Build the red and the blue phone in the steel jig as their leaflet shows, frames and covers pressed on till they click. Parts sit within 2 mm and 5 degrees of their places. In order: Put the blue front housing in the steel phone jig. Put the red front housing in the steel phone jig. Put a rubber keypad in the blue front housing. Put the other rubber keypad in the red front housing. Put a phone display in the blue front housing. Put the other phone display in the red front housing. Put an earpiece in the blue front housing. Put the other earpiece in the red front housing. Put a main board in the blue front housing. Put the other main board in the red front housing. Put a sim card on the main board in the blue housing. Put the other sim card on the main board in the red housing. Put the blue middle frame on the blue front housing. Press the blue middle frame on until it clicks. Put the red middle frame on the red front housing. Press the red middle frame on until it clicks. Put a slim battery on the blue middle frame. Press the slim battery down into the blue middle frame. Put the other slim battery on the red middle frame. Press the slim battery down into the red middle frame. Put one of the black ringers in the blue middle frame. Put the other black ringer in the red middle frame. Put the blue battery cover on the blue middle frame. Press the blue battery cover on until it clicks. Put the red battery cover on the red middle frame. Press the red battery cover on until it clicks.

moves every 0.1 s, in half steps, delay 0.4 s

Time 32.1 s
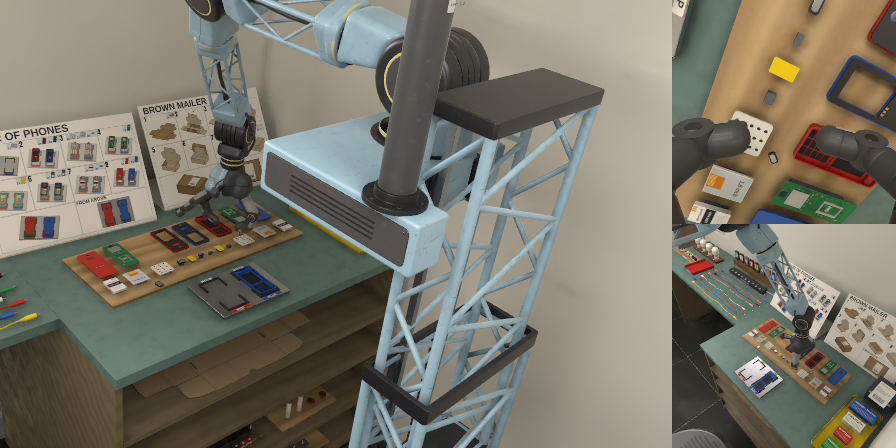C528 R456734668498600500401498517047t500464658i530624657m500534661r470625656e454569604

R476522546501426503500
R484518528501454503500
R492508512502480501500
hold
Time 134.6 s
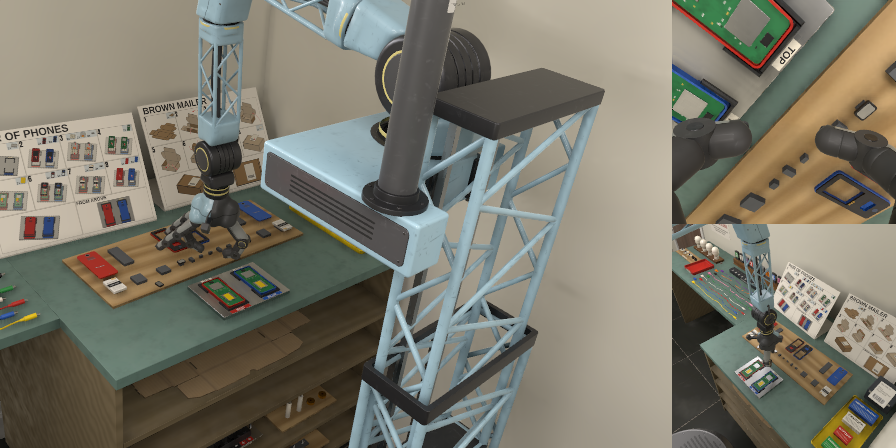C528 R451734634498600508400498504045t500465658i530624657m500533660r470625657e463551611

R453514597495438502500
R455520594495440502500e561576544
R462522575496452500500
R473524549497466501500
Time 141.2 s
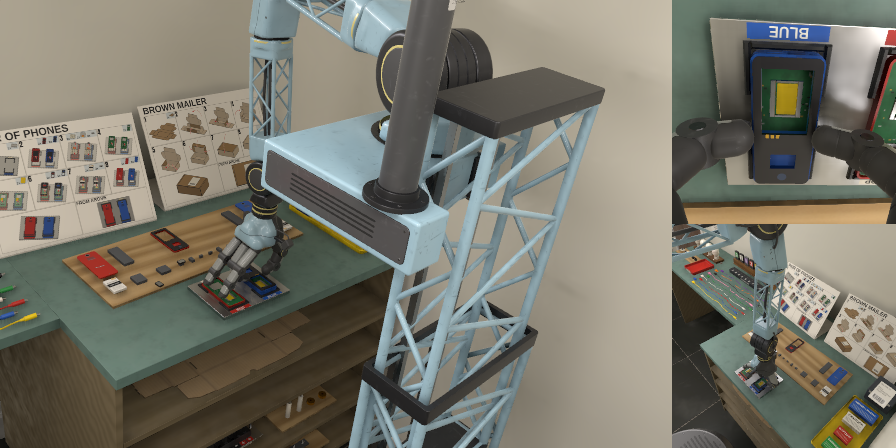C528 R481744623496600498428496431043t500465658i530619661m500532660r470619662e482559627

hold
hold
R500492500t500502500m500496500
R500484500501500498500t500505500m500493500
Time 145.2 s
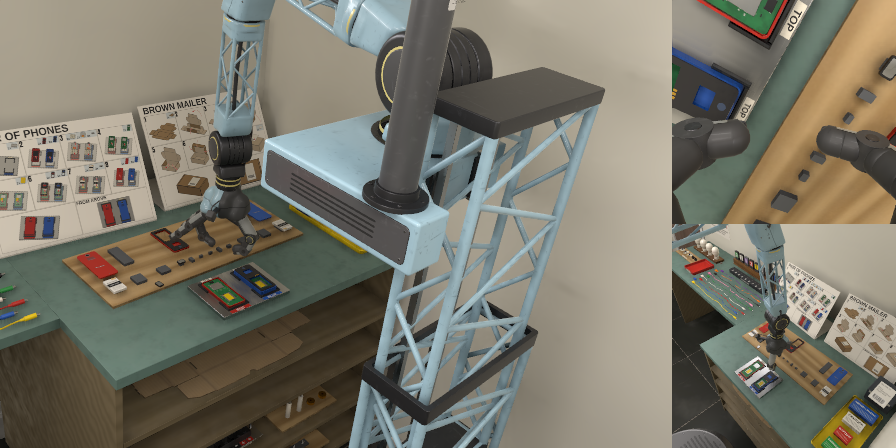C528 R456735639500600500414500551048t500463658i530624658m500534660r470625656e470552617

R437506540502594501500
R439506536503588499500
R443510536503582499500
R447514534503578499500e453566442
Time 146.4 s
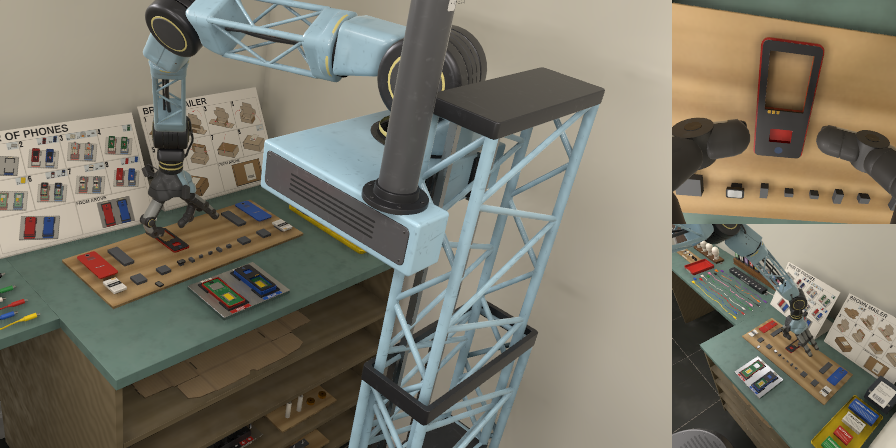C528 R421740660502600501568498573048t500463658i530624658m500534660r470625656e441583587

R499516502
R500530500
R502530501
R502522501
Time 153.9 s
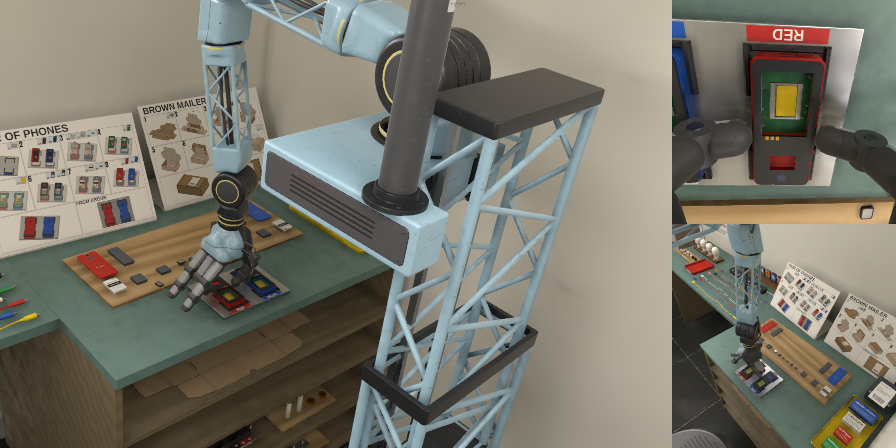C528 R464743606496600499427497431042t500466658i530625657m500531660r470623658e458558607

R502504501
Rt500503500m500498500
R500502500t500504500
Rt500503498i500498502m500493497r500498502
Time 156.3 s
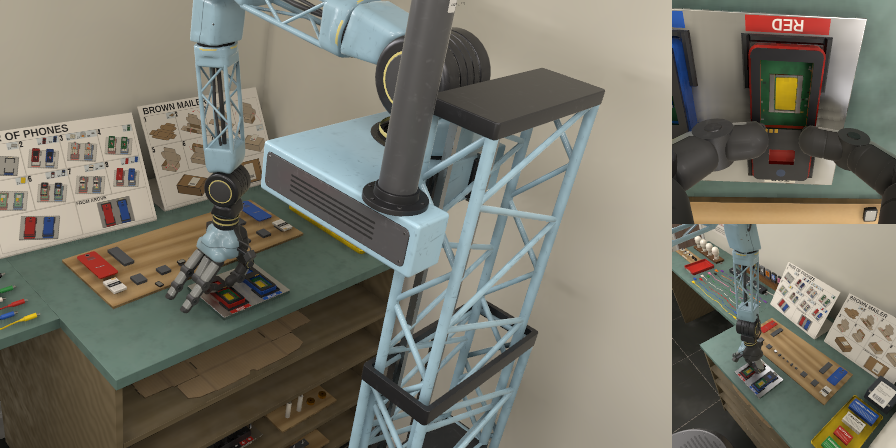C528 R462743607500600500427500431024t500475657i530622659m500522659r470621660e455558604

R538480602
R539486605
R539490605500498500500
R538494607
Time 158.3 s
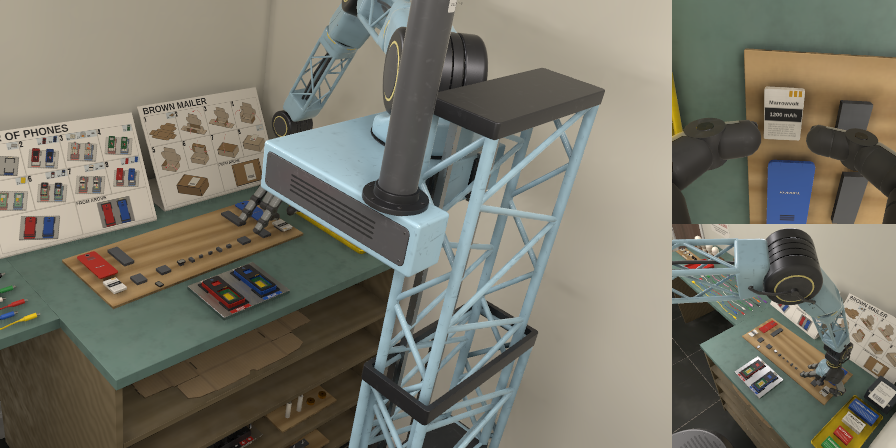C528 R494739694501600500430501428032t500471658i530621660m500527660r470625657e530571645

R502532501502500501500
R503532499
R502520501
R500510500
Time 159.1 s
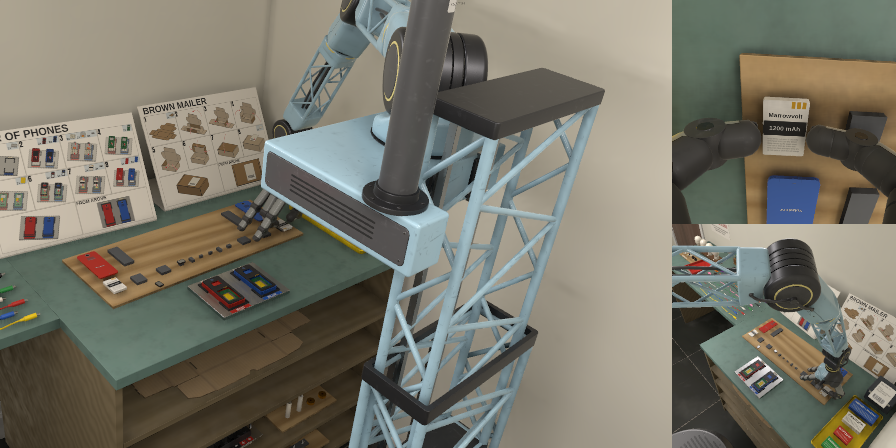C528 R494745694500600501430501428032t500471658i530621660m500527660r470625657e530577645

Rt500504500i500503497m500497500
Rt500506500m500495500
hold
Rm500495500
Rt500499499i500503497m500498499r500499501
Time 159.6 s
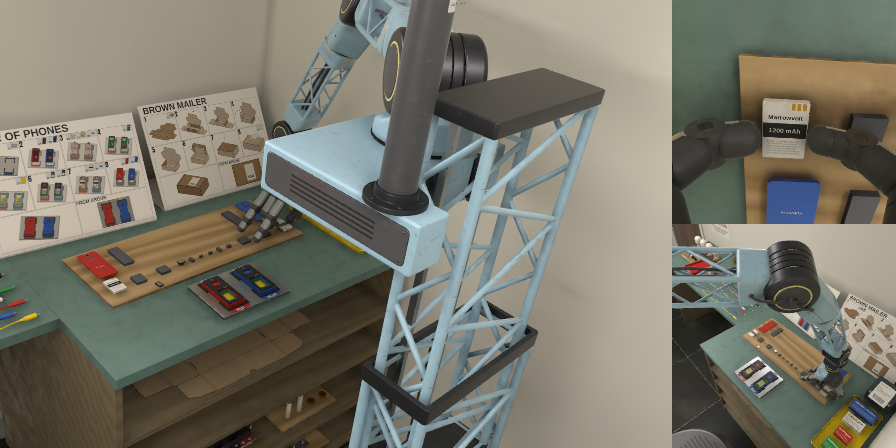C528 R494745694500600502430501428031t500472658i530621660m500526660r470625657e530577645

Rt500499499i500502498r500498502
Ri500502499r500497502
Rr500497502
Rt500501500i500502498
Ri500499501r500497502
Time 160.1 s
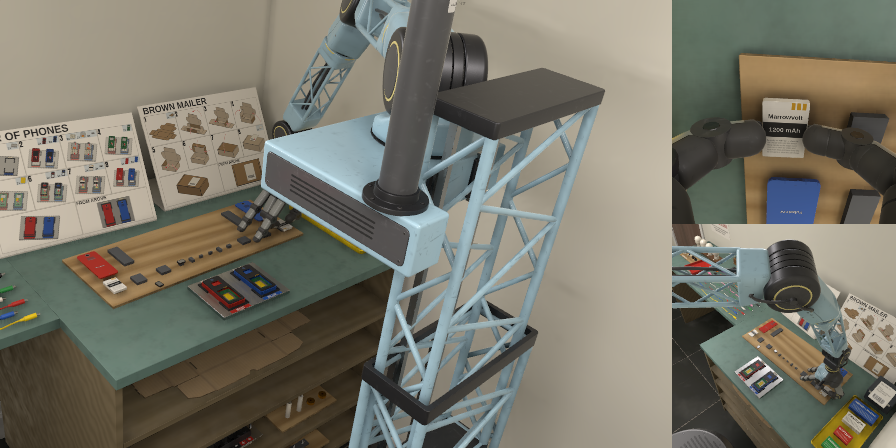C528 R494745694500600502430501428026t500474658i530620661m500524660r470624657e530577645

Ri500497502
R498492499r500498502
R498480499i500499500
R498470490500516500500i500499500r500499501
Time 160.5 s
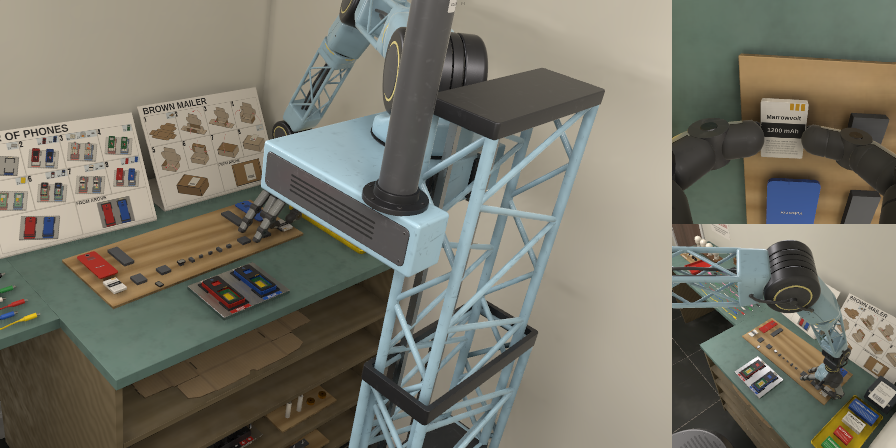C528 R494745694500600502430501428026t500474658i530621660m500523660r470620660e530577645

R497466474500540500500
R495468453500564500500i500500501m500499500
R491472435500582500500
R491478421498592499500
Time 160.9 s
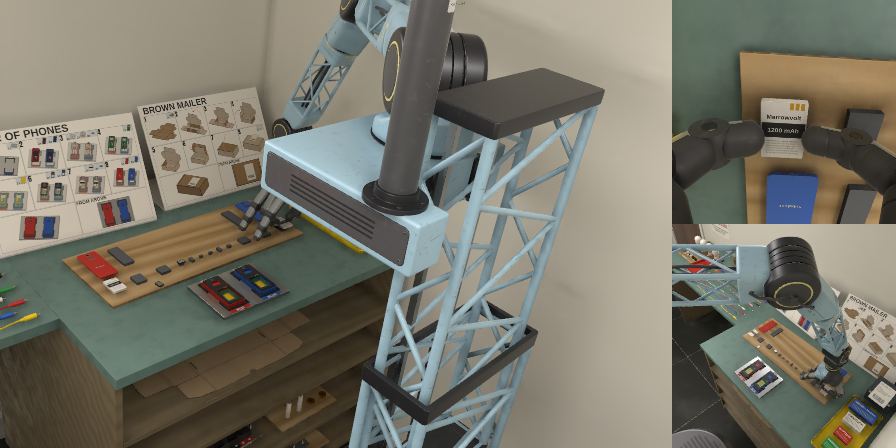C528 R494742694500600502428501431026t500474658i530618662m500523660r470619662e529573645

R490482414498600499500i500501499
R490486410498606499500i500502498
R489490407498608499500
R489494407498608499500
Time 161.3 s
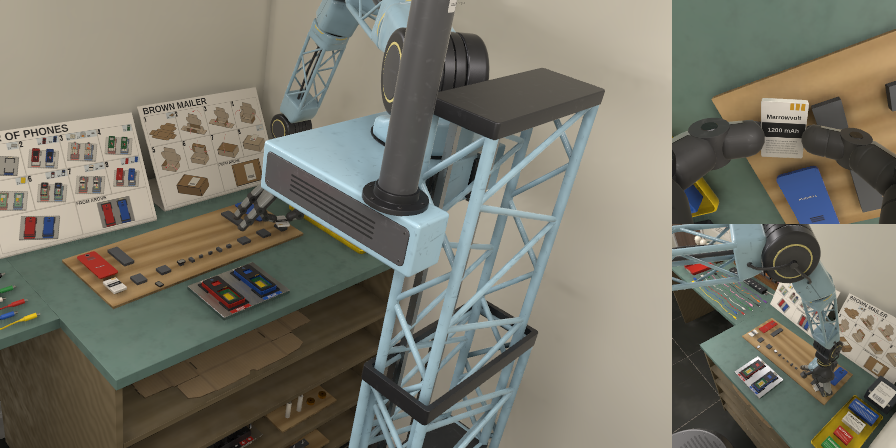C528 R492736681500600502402500479026t500474658i530619662m500523660r470618663e517560642

R489498407498606499500
R489498407499606497500
R489502407499606497500
R487504406500608500500
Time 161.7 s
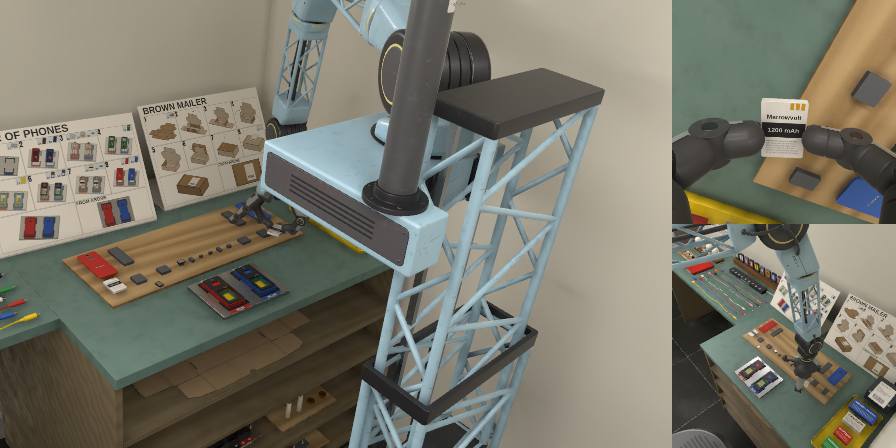C528 R490734662501600501416500554026t500474658i530617664m500523660r470618663e502553635

R489508407500608500500t500501499
R490510410498606499500
R488516409498606499500
R489520416500600500500
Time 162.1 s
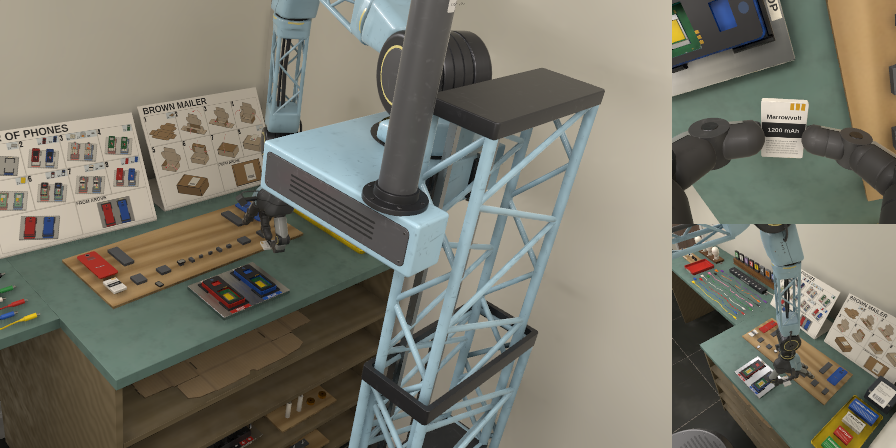C528 R488734643501600500478500598026t500474658i530617664m500523660r470618663e492550631

R493522434500580500500
R497520458499556502500e553532529
R496512478499528502500t500501500e541522521
R499504493e518508509
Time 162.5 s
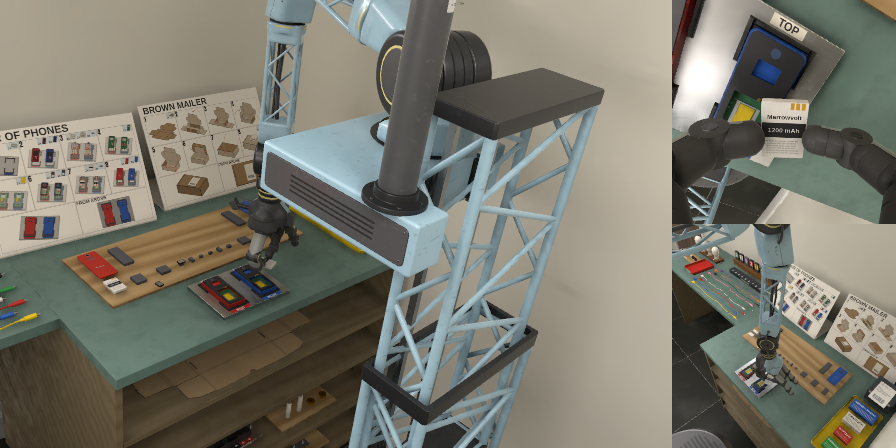C528 R486737624501600499552500585026t500474658i530617664m500523660r470618663e493553632

hold
hold
R500510500501500498500m500498499
R501516503503500499500
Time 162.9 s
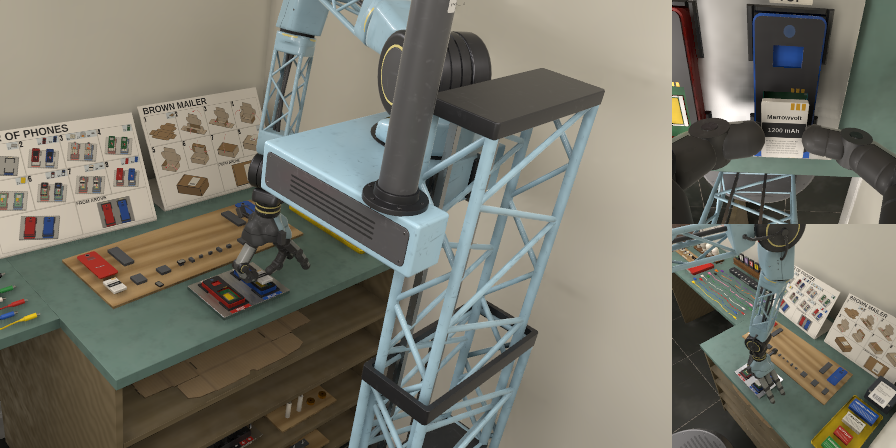C528 R486740619501600499573500569026t500474658i530617664m500523660r470618663e500557635

R500516500503500499500
R502510501
R500506500
R500504500
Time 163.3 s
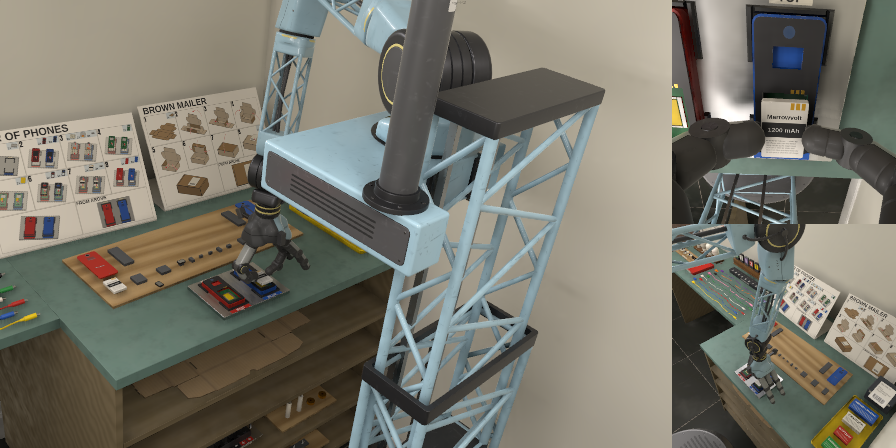C528 R485742619501600500572499569026t500474658i530617664m500523660r470618663e499559635

hold
hold
hold
Ri500502498m500499500
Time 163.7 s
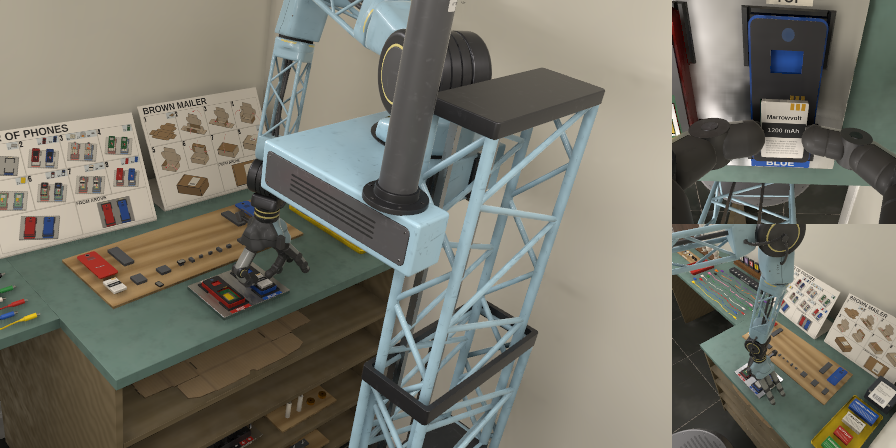C528 R486743619501600501572499569026t500474658i530617664m500523660r470618663e499560636

Rt500500499i500501500m500499500
Rt500499500i500501500m500501500
hold
Rt500498500m500502500
Ri500502498m500503500r500502498
Ri500506495m500502500r500505496
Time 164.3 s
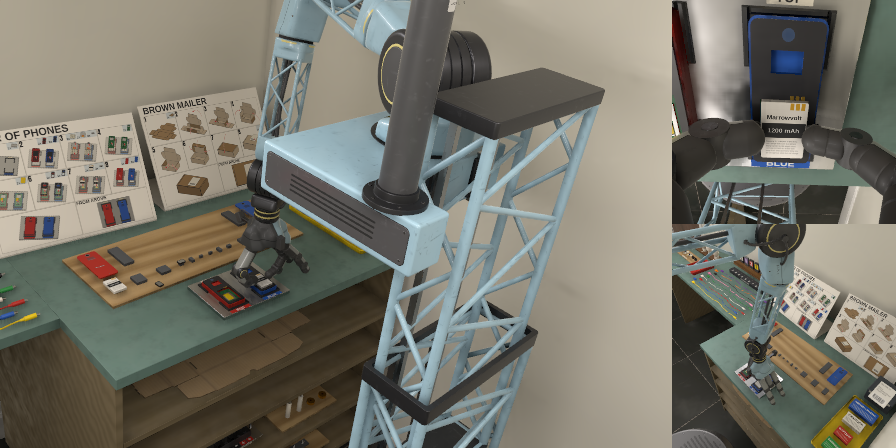C528 R486743619501600501572499569026t500474658i530616664m500523660r470618663e499561636

Ri500506495r500505496
Ri500505496r500505496
Ri500505496
hold
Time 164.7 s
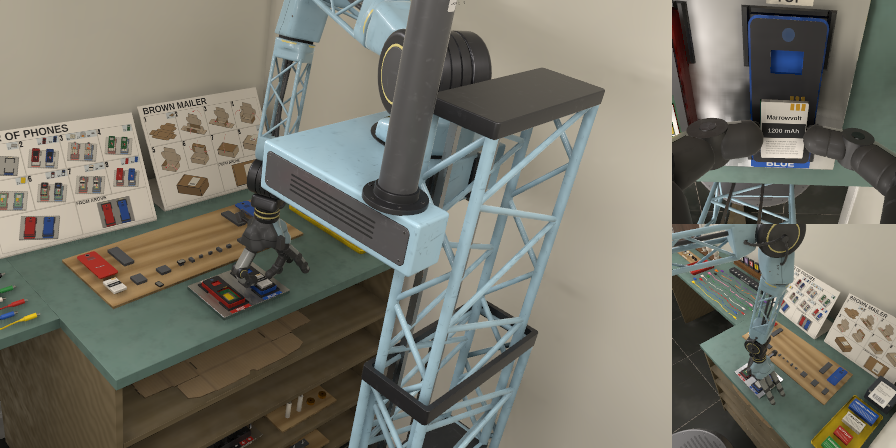C528 R486743619501600501572499569030t500472658i530616664m500525660r470618662e499561636

Ri500503497
Ri500503497
R500496500
R500490500i500504496
R509488509499500502500
R528492525497500505500
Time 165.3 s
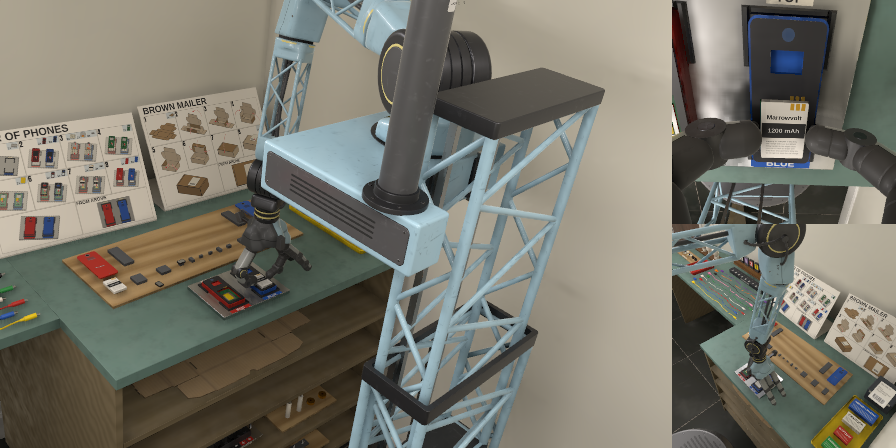C528 R486743619501600501572499569031t500472658i530622660m500526660r470624657e499561636

R534500531497500505500
R522510518498500504500
R504516502
R496518498
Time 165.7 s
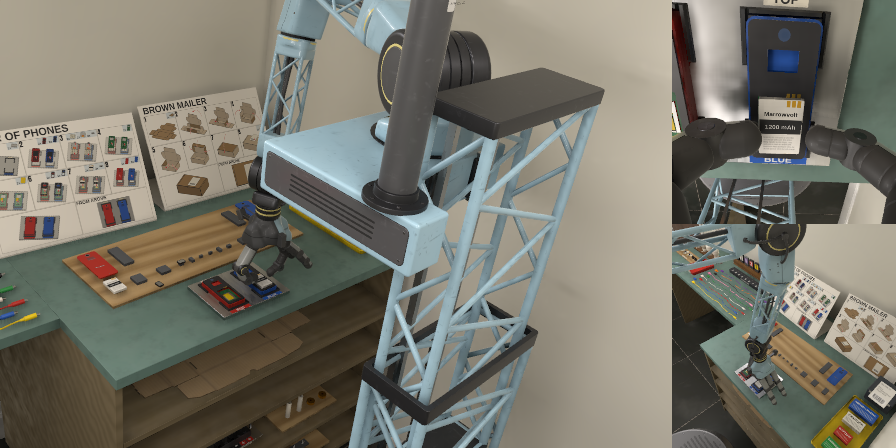C528 R488742621500600500572500569031t500472658i530622660m500526660r470624657e503559637

R499514502
R501516503t500498502
R501514503t500498503
Rt500498504
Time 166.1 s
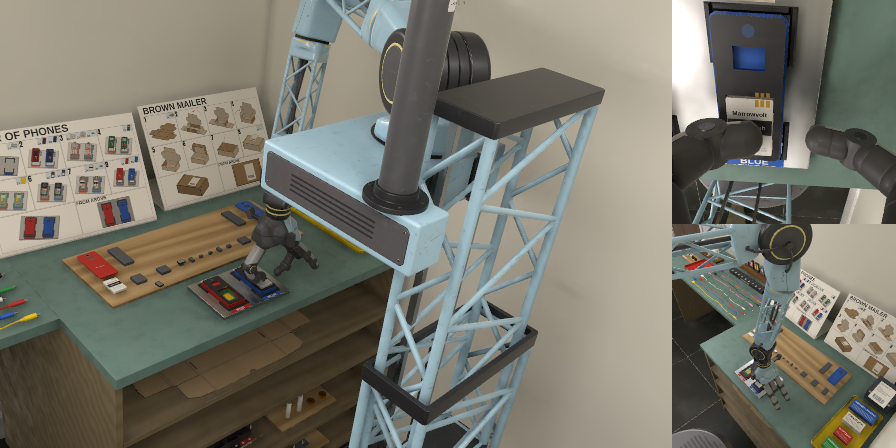C528 R490744623498600499572502569030t500473656i530622660m500526660r470624657e508561639

hold
R501508503t500497505
hold
Rt500496505
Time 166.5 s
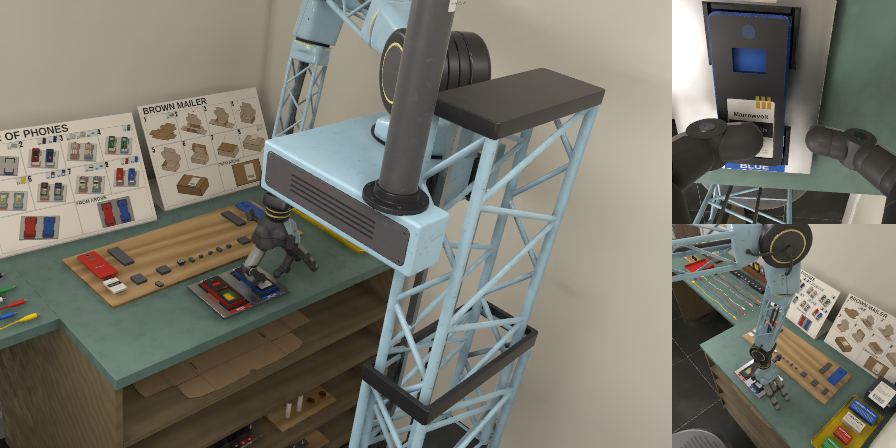C528 R490745623498600498572503569030t500473655i530622660m500526660r470624657e509562639

Rt500496505
Rt500496505
hold
Rt500495506
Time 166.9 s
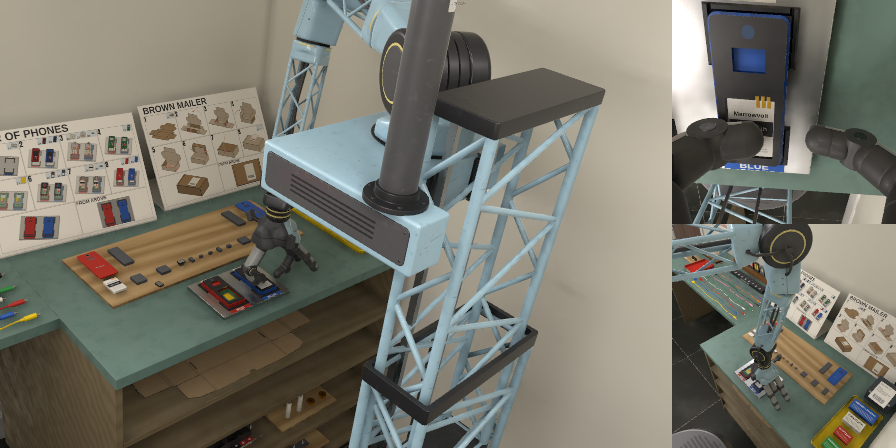C528 R490745623497600498572503569030t500473657i530622660m500526660r470624657e509562639

hold
R501506503t500494506m500501500
R501490503t500493506
R496472500501494498500
R474464494501472498500
R453464487501448498500t500501498
R433470482501428498500t500503496
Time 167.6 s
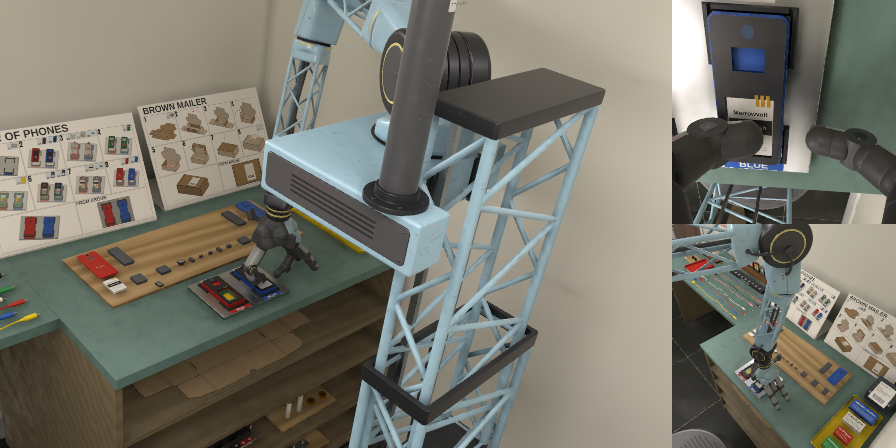C528 R490744624497600499572503569032t500471660i530622660m500527660r470624657e509561639

R424478482501420498500t500504496
R416482480501414498500
R412486475501410498500
R405488474501406498500t500501499
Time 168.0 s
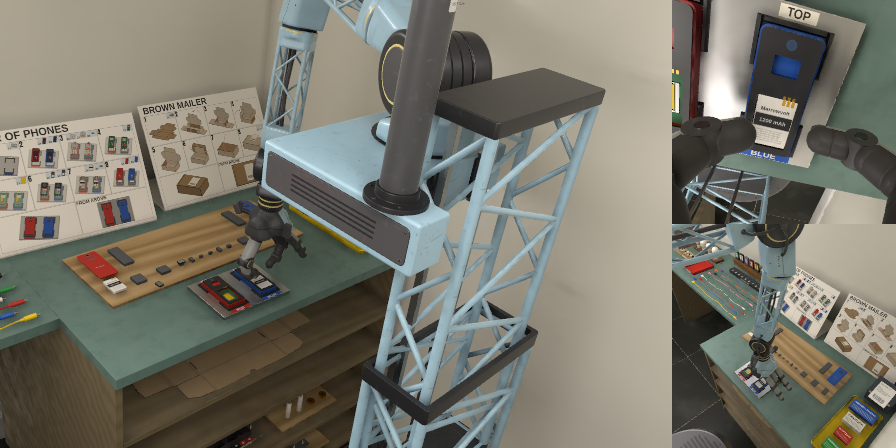C528 R482737621498600498546502589035t500468661i530622660m500527660r470624657e494553632

R400490476501402498500
R395494473500396500500
R391498472500394500500
R393500473502394501500
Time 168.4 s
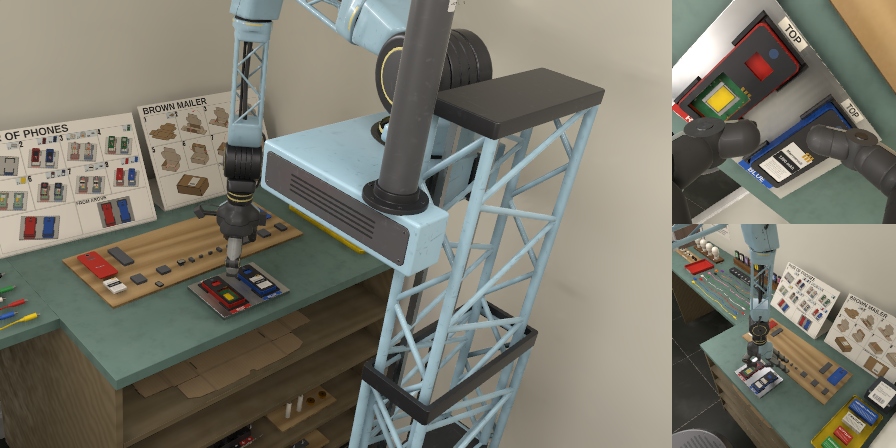C528 R464734617500600499483501598033t500471658i530622660m500527660r470624657e469549616

R392502474502394501500
R393504473502392501500
R393506473500392500500e457520447
R393510473499394502500
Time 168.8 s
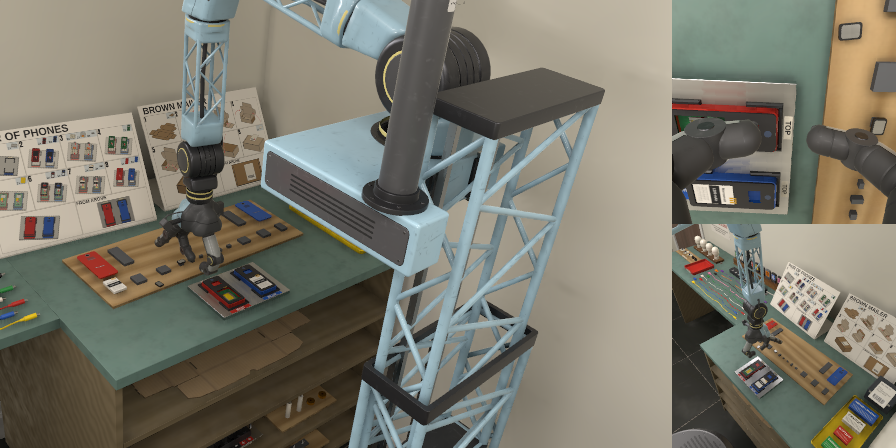C528 R441733611501600500419501559032t500471658i530622660m500527660r470624657e452549599

R393516473501394503500
R402520477501400503500
R422522481499420502500
R448520487499444502500
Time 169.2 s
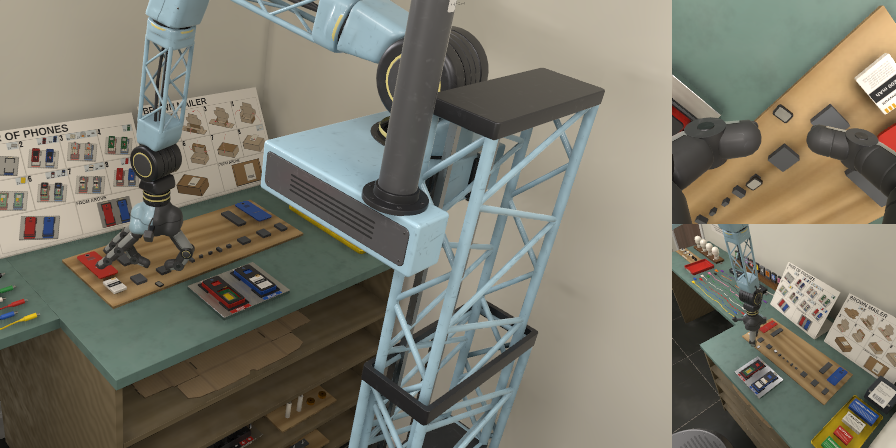C528 R419734605501600501401501484032t500471658i530622660m500527660r470624657e444553589

R476512495501472503500
R494504499
hold
hold
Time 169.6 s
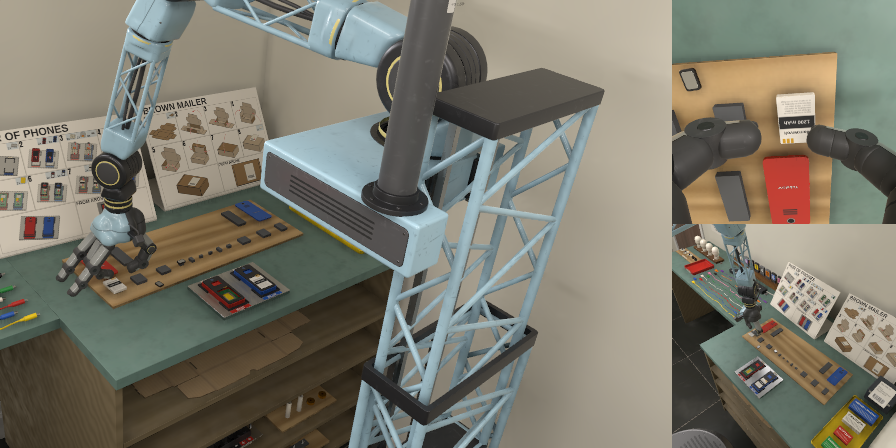C528 R402738601500600501427501431032t500471658i530622660m500527660r470624657e441561587

hold
R500516500
R497530501498500499500
R497532501
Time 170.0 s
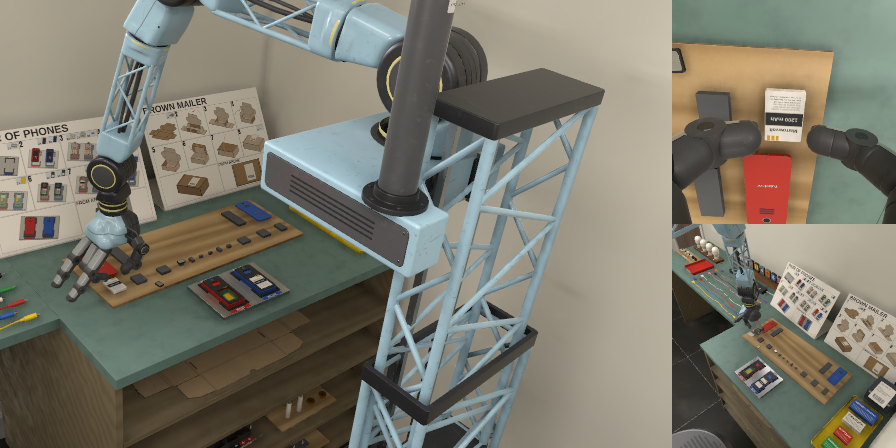C528 R401739600499600502430501429032t500471658i530622660m500527660r470624657e441562587

R499522502
R501512498
hold
R500502500
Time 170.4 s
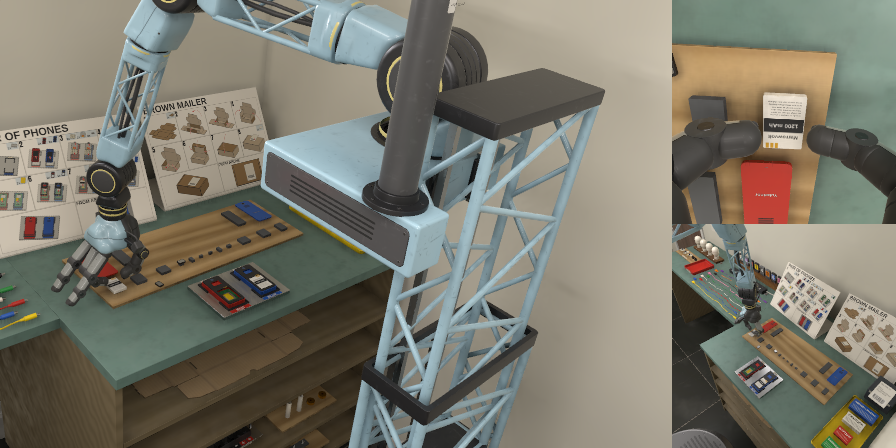C528 R401744601500600501430500429032t500471658i530622660m500527660r470624657e441566588

hold
hold
hold
Rt500503500i500503497m500496500
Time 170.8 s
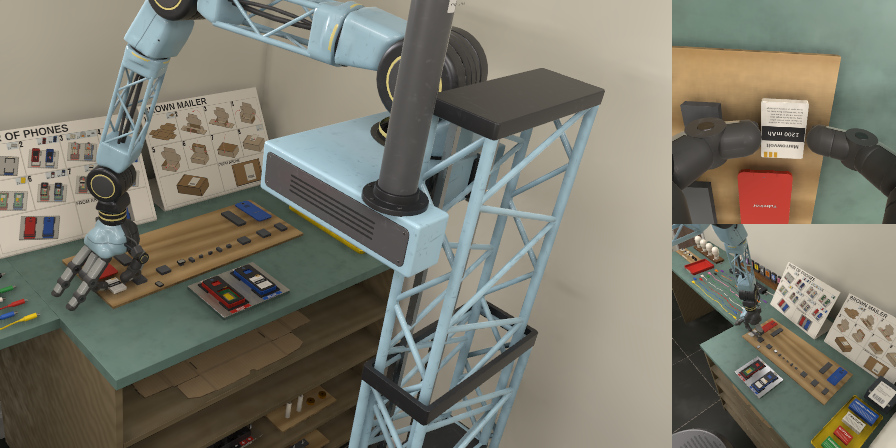C528 R401745601500600501430500429032t500471658i530622660m500527660r470624657e441568588

Rt500504500m500495500
Rt500504500m500495500
Rt500504500m500495500
Rt500499499i500503497m500498499r500499501
Ri500502498r500497503
Ri500501499r500496504
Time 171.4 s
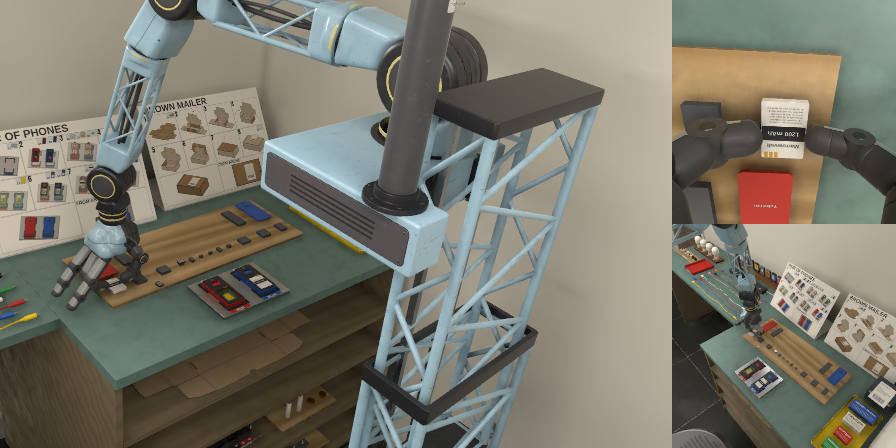C528 R401745601500600501430500429027t500473658i530621660m500524660r470624657e441568588

Rt500501499m500498499r500496504
Ri500502499m500499500r500499501
Rm500498500
hold
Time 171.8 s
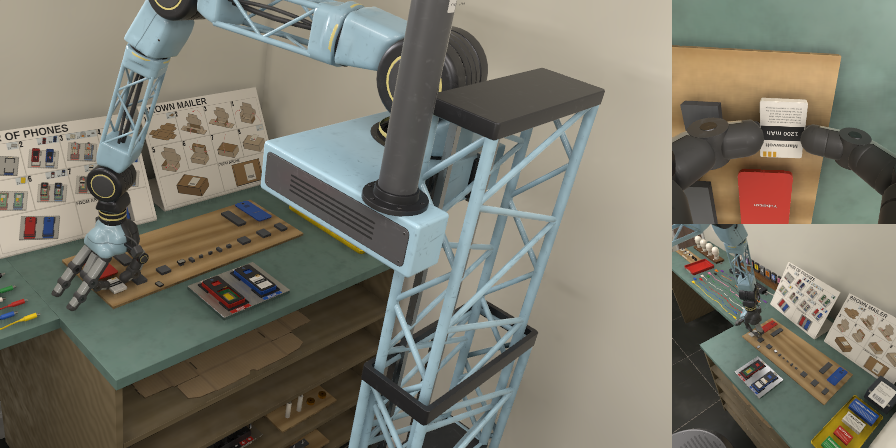C528 R401745601500600501430500429026t500473658i530620662m500522660r470622659e441568588

R500494500i500499500
R500480500i500497502
R512468499
R531462500
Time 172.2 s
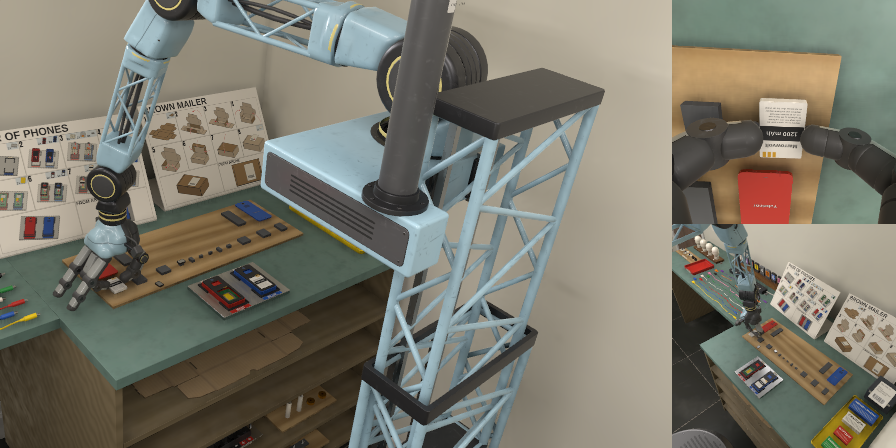C528 R401745601499600501430500429026t500473658i530620661m500522660r470621660e441568588

R560462501500502500500
R586468503
R604476503
R609482502
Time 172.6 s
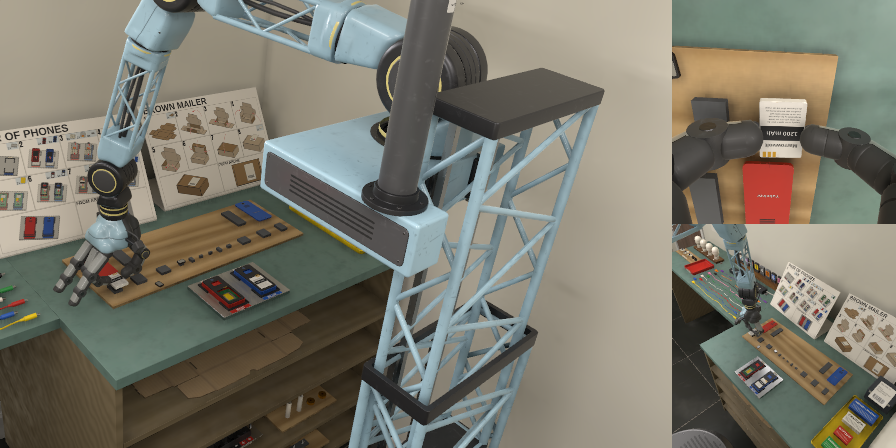C528 R403740600499600501430500429026t500473658i530618662m500522660r470621660e442562588

R609490502498502499500
R607496501
R611500502500502500500
R609504502500502500500
